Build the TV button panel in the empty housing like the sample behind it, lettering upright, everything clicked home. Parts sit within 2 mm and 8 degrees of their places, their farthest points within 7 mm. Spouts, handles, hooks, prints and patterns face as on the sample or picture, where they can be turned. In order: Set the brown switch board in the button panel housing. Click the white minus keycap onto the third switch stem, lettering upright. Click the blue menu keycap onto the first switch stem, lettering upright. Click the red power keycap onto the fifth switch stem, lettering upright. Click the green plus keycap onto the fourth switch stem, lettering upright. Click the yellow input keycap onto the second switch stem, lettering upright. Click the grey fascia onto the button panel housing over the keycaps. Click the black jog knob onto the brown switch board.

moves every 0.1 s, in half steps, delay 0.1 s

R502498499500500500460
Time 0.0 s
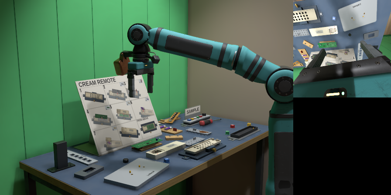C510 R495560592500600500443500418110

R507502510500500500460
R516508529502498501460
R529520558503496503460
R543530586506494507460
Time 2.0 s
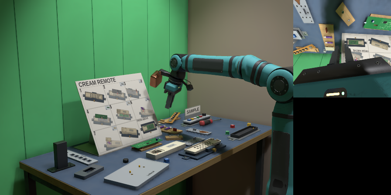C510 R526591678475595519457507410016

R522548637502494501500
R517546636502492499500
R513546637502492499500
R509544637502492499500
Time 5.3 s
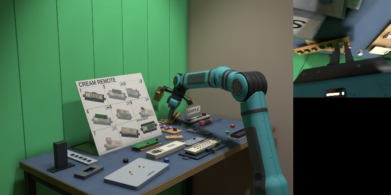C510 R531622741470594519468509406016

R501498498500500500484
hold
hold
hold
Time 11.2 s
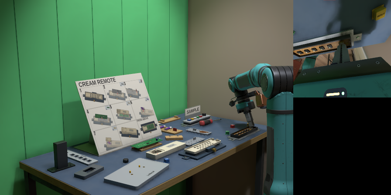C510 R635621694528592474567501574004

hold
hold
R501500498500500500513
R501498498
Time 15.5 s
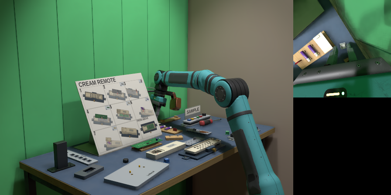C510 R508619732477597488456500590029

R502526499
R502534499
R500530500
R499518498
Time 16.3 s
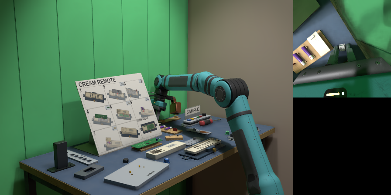C510 R508626732477597488456500590025

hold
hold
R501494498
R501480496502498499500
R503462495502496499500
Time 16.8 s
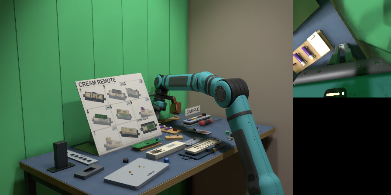C510 R508625732477597488457500590016

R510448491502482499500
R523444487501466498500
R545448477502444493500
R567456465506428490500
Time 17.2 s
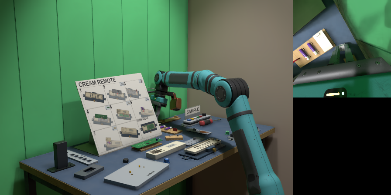C510 R510619731478597487449500586017

R583468456510420485500
R592478451515416481500
R593490453521416480500
R592494451526416480500
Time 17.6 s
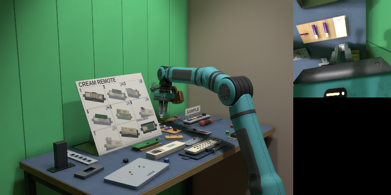C510 R524613724493599486415502552016

R593496453529418484500
R592496451530418488500
R593496453531418491500
R592496451530416496500
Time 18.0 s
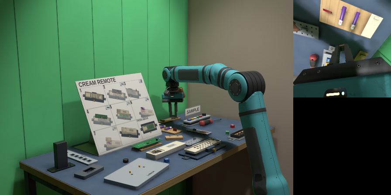C510 R539613717505600502400505508016

R594496451527416499500
R596496450521414502500
R596498450515414502500
R598498450507412502500
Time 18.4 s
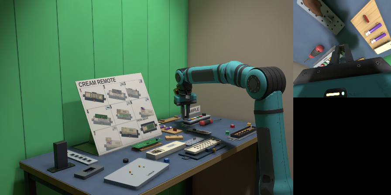C510 R554613709501598518408508461016

R598498450500412500500
R598498450493412496500
R596496450489414489500
R596496450487414483500
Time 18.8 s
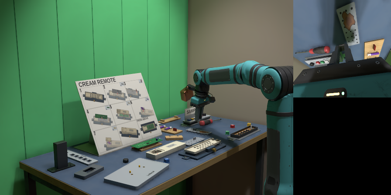C510 R569613702492598518434508425016

R594496451485416477500
R594498451486416473500
R592498451487418468500
R594496451490418465500
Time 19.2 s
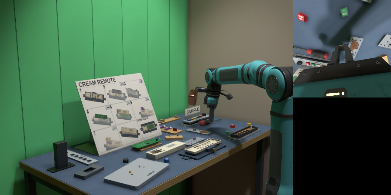C510 R584613694497600507478507403016

R594496451495418466500
R594496451499418467500
R596498450505416472500
R595500453506416476500
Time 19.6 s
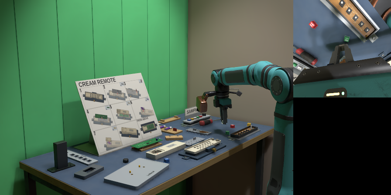C510 R600613686512599506525503403016

R587504455505422482500
R576510460505432488500
R554518470502454493500
R534522480501472498500
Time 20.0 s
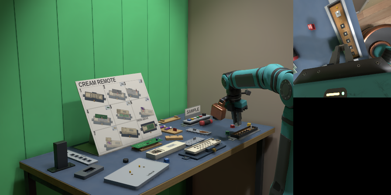C510 R616615678518597517569500427016

R516518491
hold
hold
hold
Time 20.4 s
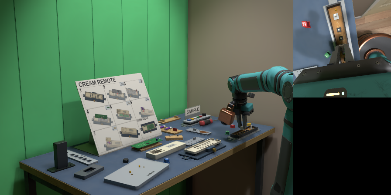C510 R619618677517597519574500433016

R501506498
R501514498
R501518498
R501516498
R502516499
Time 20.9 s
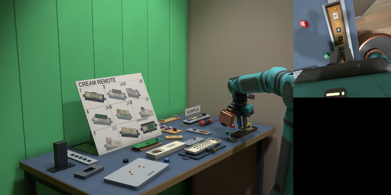C510 R619620677517597519574500433016

R502518499
R502522499
R502528499
R502530499
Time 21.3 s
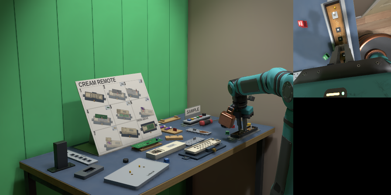C510 R619621677517597520574500433016

hold
hold
R502512499
R501500498
R501498498
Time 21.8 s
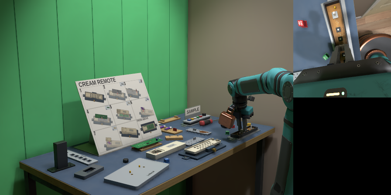C510 R619621677517597519574500433016

R501498498498500501510
hold
hold
R501496498
